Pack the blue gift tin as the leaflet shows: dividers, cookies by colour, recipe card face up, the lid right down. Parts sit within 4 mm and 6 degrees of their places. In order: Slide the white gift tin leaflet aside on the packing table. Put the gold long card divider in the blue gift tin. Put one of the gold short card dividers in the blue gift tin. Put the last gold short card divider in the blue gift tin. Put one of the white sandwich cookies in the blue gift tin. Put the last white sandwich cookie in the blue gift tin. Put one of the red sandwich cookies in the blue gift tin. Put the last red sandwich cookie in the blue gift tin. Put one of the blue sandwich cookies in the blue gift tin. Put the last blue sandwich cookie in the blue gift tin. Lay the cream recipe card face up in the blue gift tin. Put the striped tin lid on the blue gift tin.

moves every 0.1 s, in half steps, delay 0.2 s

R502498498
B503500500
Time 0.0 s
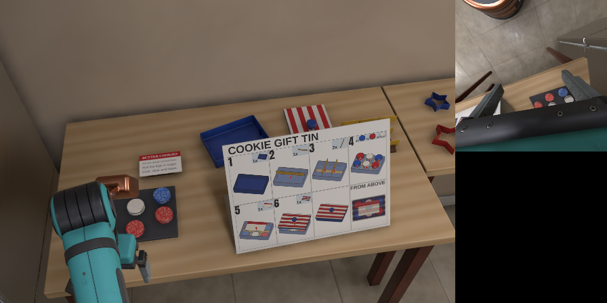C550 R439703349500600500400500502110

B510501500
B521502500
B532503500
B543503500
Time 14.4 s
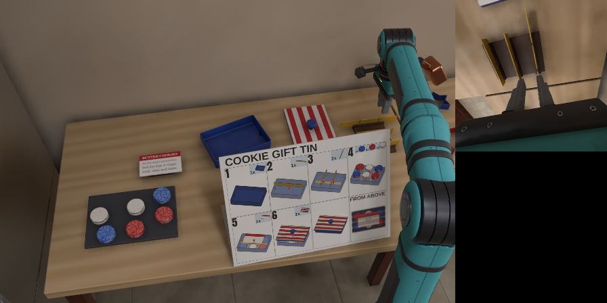C550 R608746505505600497485504599022

R469552508
R481550503
R492548501502500502500
R496540497
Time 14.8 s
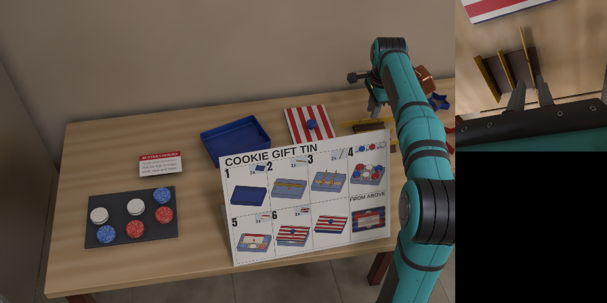C550 R602755507501600500486501599022

R498528498
hold
hold
R500498498500500500478
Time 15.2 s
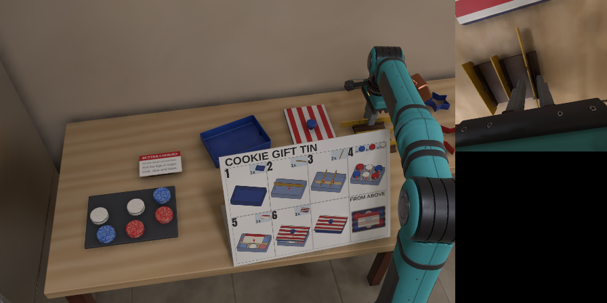C550 R602761507500600500486500599022

hold
hold
hold
hold
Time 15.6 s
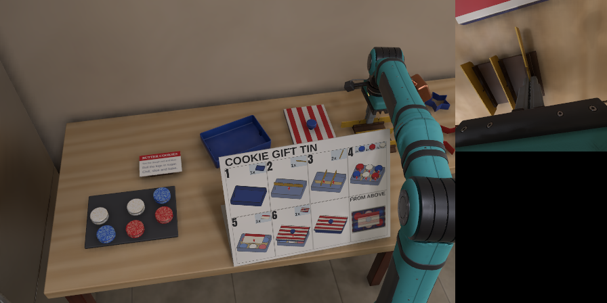C550 R602761507500600500486500599001

hold
R500474498
R494452497
R471430494500498500500
R437426487500496500500
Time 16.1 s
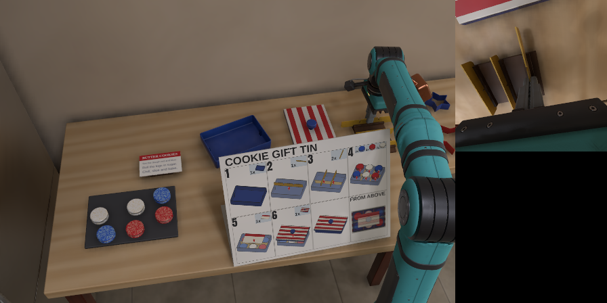C550 R602757507500600500486500599001

R396446481500492500500
R362472475500488500500
R342492473500486500500
R335502471500486500500
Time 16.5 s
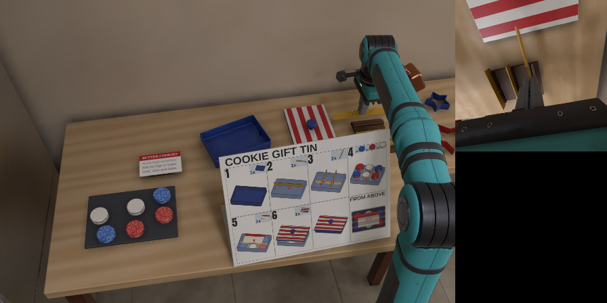C550 R588749505500600500483500598001

R334502471500486502500
R335504470500488502500
R334504471500488502500
R332504469500488502500
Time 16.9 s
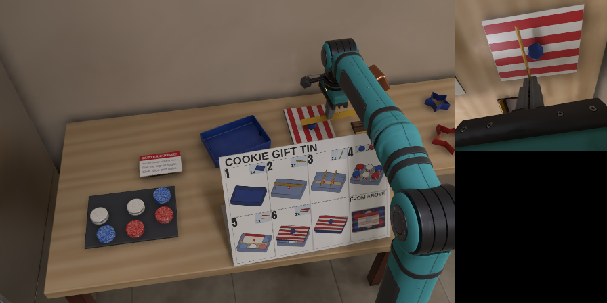C550 R562749501501600500475500597001

R332504471501486502500
R334504470501486502500
R333504471501486503500
R335504470499486502500
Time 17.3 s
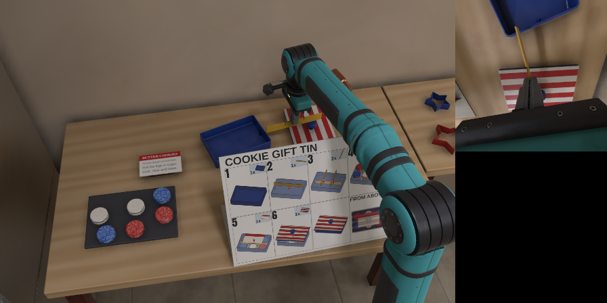C550 R535750496501600500468500595001

R338504472499486502500
R345504474499488502500
R373502477499490502500
R406500482
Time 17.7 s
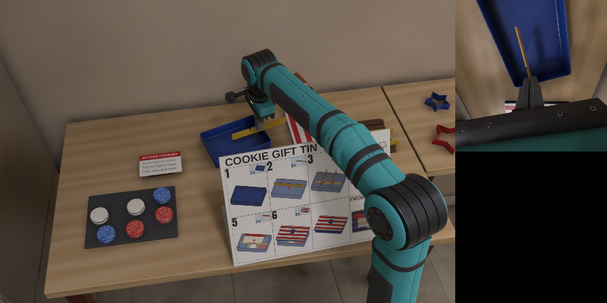C550 R508751492501600500461500592001

R447498488499496502500
R476498494
hold
hold
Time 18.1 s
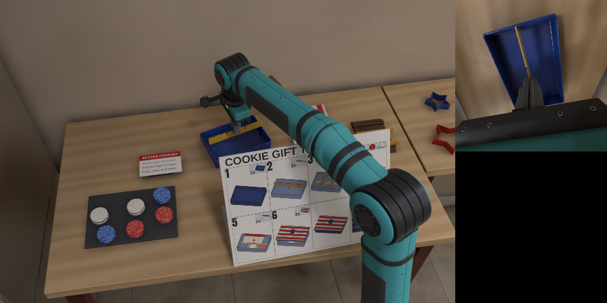C550 R496751490501600500458500591001

R501498498
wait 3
R504496500
hold
hold
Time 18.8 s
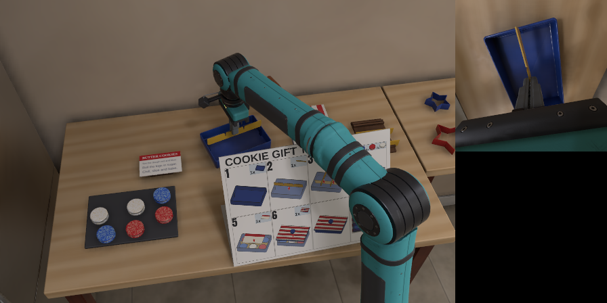C550 R496752490500600500458500591001

hold
R502498496
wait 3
R502502496
R502508496
R502510496
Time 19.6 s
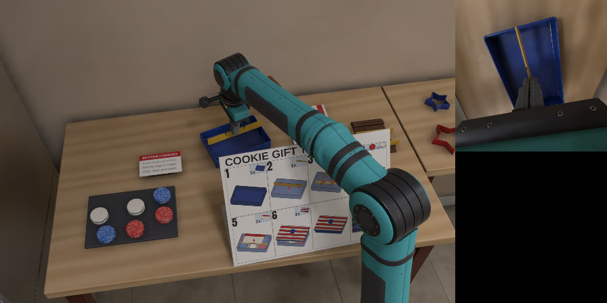C550 R496752490500600500458500591001

R502510496
R501510498
R501512498
R501512498
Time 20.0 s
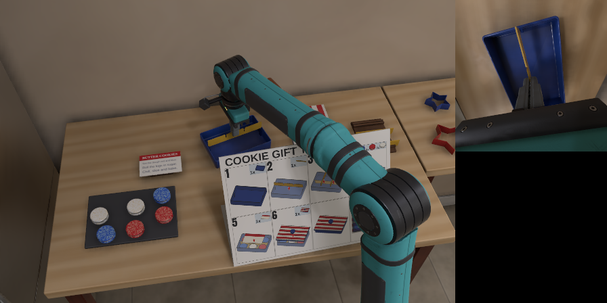C550 R496754489500600500458500591001

R501512498
R503510497
R503510497
R503510499
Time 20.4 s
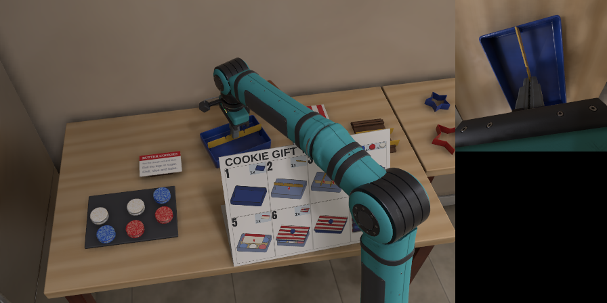C550 R496756490500600500458500591001

R501510498
R501512498
R501510498
R501510498
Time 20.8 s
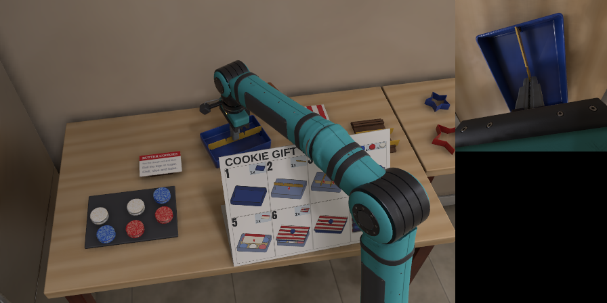C550 R496758490500600500458500591001

R503510499
R503512497
R503508497500498500513
R502504496
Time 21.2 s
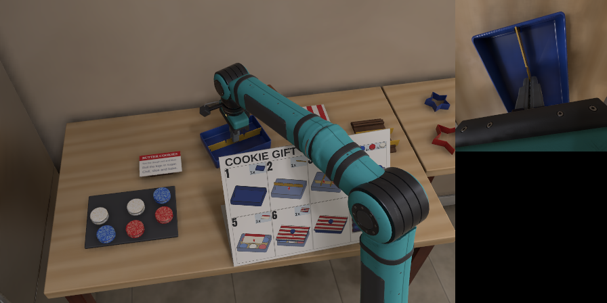C550 R496760490500600500458500591001

hold
R501498498
hold
hold
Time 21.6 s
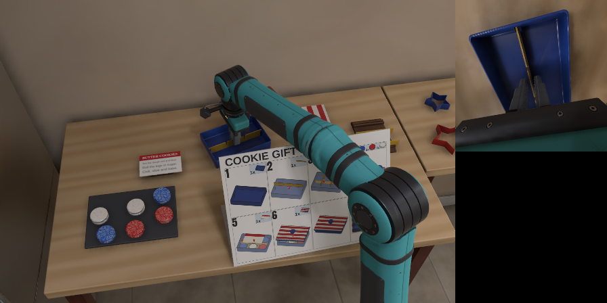C550 R496762489500600500457500590014

R503476499
R507454499
R531432499502504501500
R564428501502506501508
R605446503500510500500
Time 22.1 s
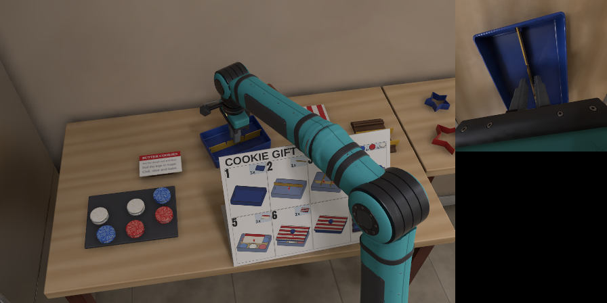C550 R497757490500600500458500591014

R634470504500510500500
R655490505500512500500
R663496505500514500500
R664498505500514500500
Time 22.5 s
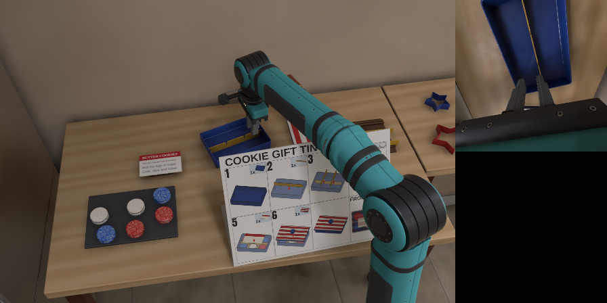C550 R515750491500600500463500593022

R664500507500514500500
R666500506501512498500
R667500505501512498500
R666498506501514498500
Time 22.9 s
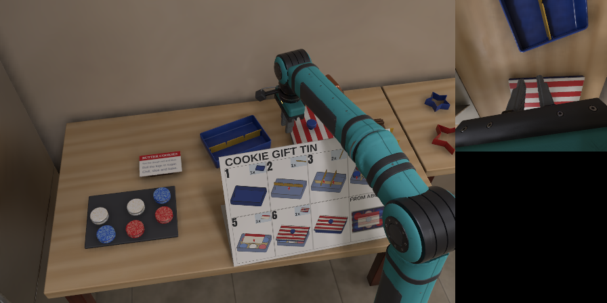C550 R542750492499600500470500595022

R665500505501514498500
R664500506501514498500
R664500504500514498500
R661500505500514498500
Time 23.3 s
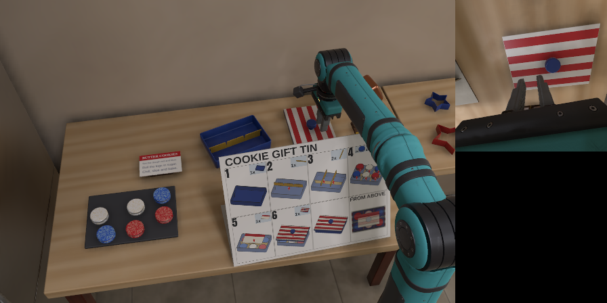C550 R568750493499600500477500597022

R652500506500512498500
R626500504501510496500
R593500502
R555500501500504498500
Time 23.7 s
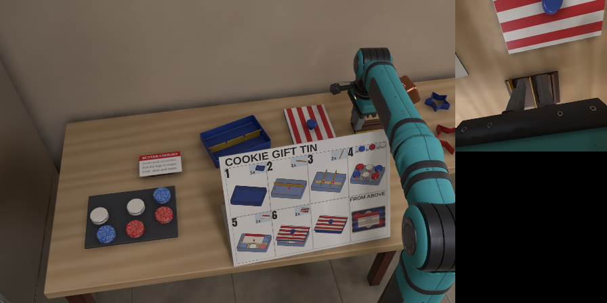C550 R595751494499600500485499599022

hold
hold
hold
R500498498500500498500
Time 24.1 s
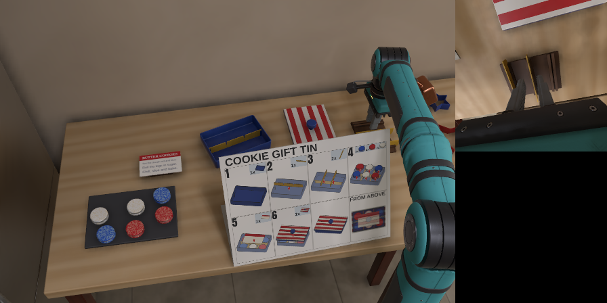C550 R600751494499600500486499599022

hold
hold
R498512498
R498524498
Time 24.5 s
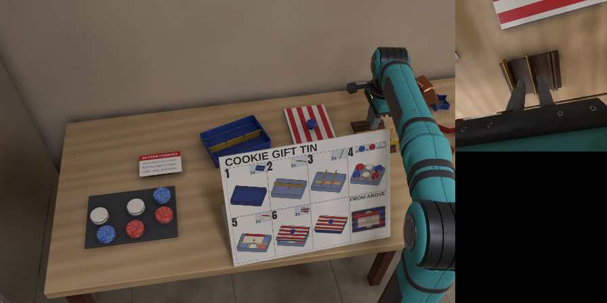C550 R600751494500600500486500599022

R498538498
R500540498
R500538498
R500532498
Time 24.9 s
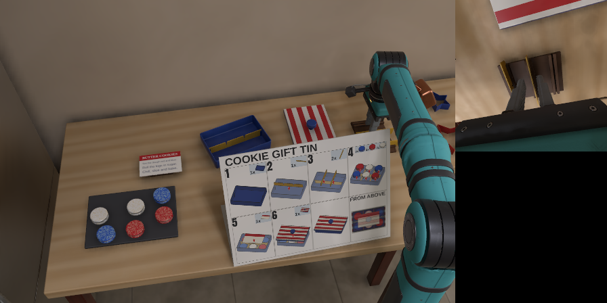C550 R600757494500600500486500599022

R500522498
hold
hold
R500498498500500500478
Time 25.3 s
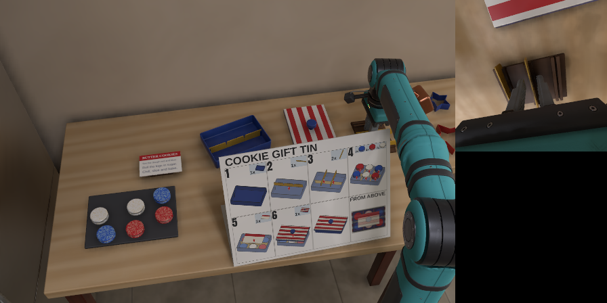C550 R600761494500600500486500599022

hold
hold
hold
hold
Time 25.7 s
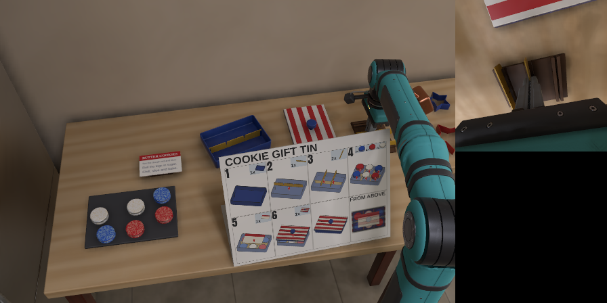C550 R600761494500600500486500599001

hold
hold
R498498498
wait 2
R498478498
R494458499500498500500
R478434497500488500500
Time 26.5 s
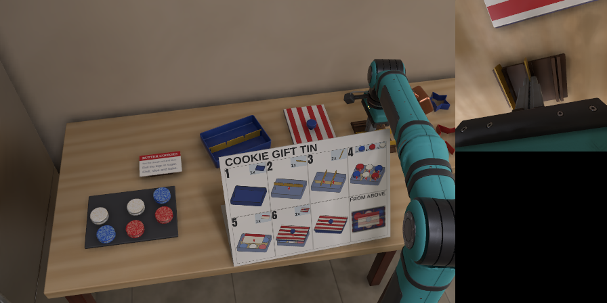C550 R600760494500600500486500599001

R456424496500476500500
R416442493500454500500
R381468493500434500500
R355492492500420500500
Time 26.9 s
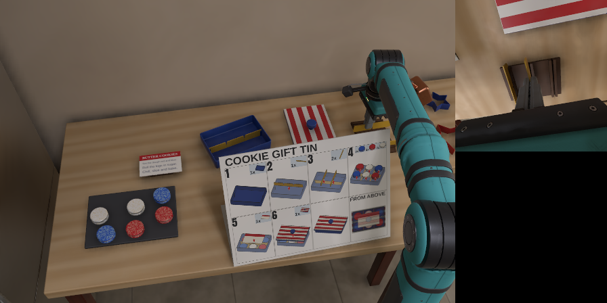C550 R594750494500600500475500597001

R346502491500414500500
R344504489500412500500
R345504488499412502500
R345504490500412503500
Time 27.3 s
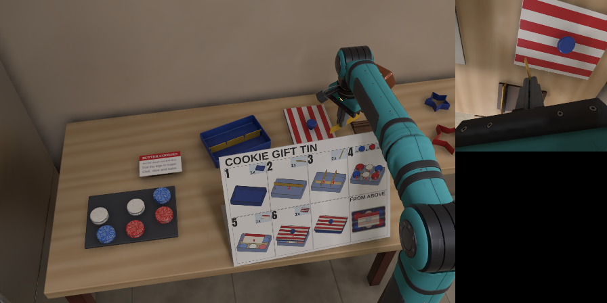C550 R570749493501600500435501576001

R343504490500412503500
R344502489501412502500
R345504489501412502500
R345504490501412502500
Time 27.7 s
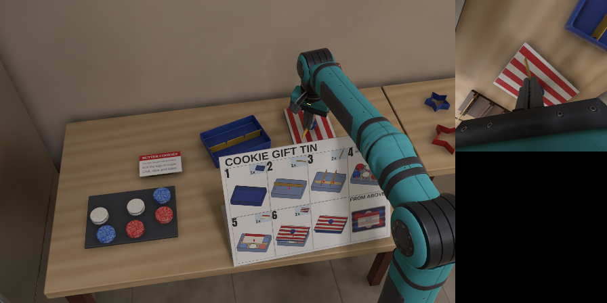C550 R542750491501600500404501529001

R345504489499414502500
R354504490500418502500
R366504490500426502500
R396502492500440502500
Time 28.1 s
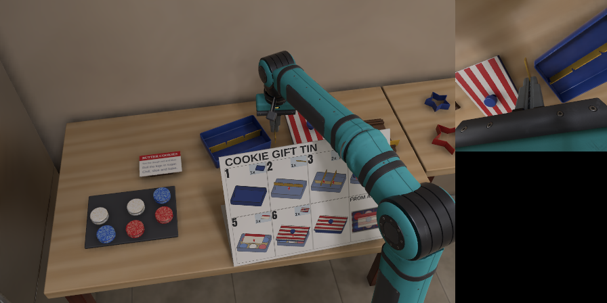C550 R520751490501600500401501487001

R425500494500456502500
R459500497
R482498497
hold
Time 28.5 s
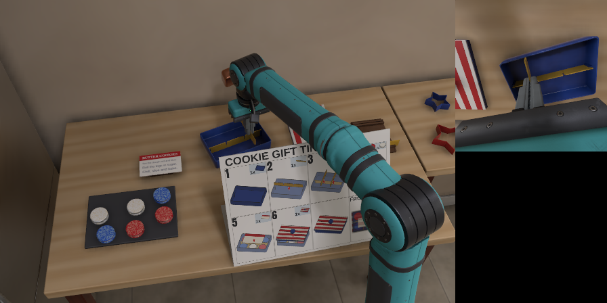C550 R505751489501600500409501458001

hold
R501498498499500502500
hold
hold
hold
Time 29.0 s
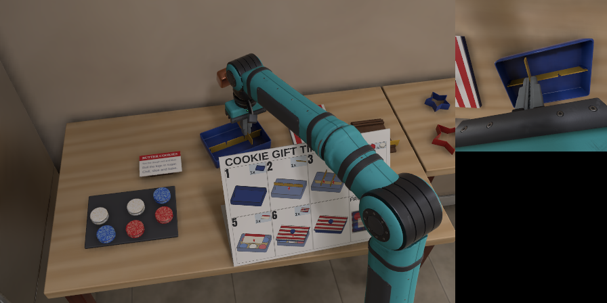C550 R504752489500600500409500458001

hold
hold
R503496499
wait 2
R503500497
R503504499
R503508499
R503510499
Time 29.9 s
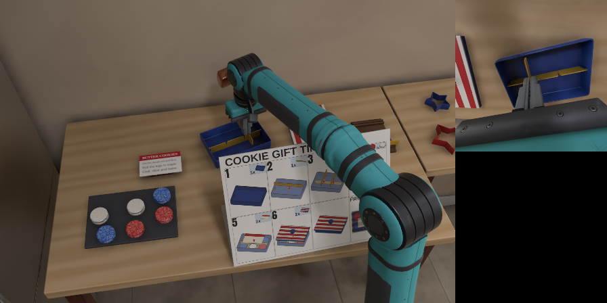C550 R505752489500600500409500458001

R503510499
R503510497
R501510498
R501512498
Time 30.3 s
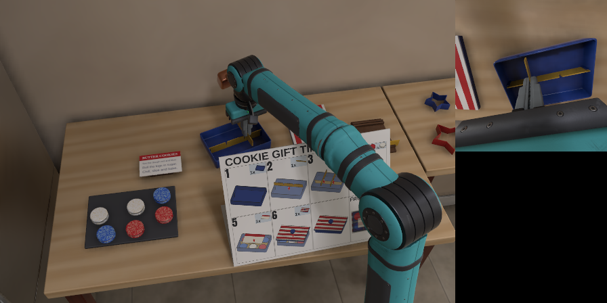C550 R505754489500600500409500458001

R501512498
R503512499
R503510497
R503510499
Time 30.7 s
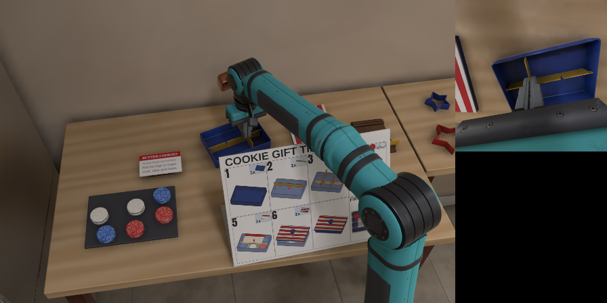C550 R505756489500600500409500458001

R501510498
R501510498
R502510496
R502510496
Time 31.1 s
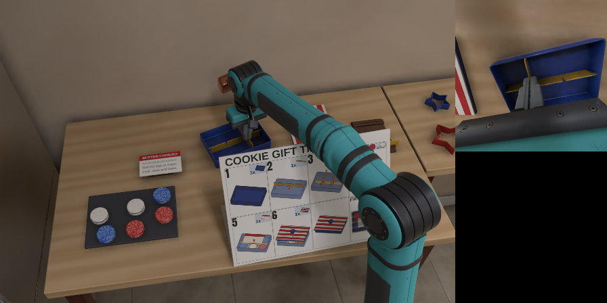C550 R505758489500600500409500458001

R502510496
R501512498
R503508499500500500513
R503504499
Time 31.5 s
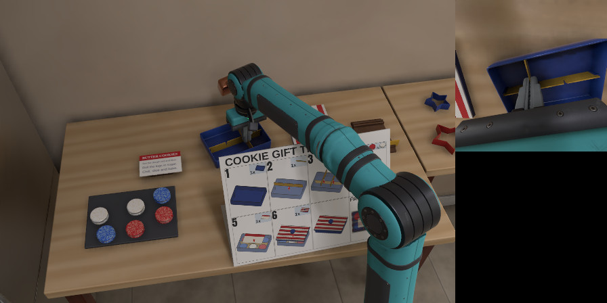C550 R505760489500600500409500458001

hold
hold
hold
hold
R501476498
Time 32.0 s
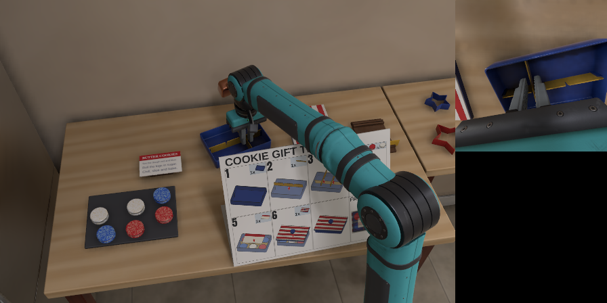C550 R505762489500600500409500458014

R507454499502498501500
R532432497502488501500
R567430494500478500508
R608448492500464500500
R639470489500454500500
